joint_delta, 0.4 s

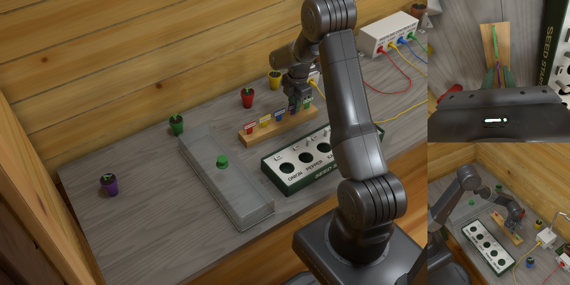R joints 15 52 79 0 48 77, 575 -201 72, 0 0 -100, -100 3 0, 20. Torso joints 470. Base. Camera -254 555 1077, 61 -31 -73, -51 -86 -6

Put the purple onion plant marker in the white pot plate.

R498501499497502503480 B500500500
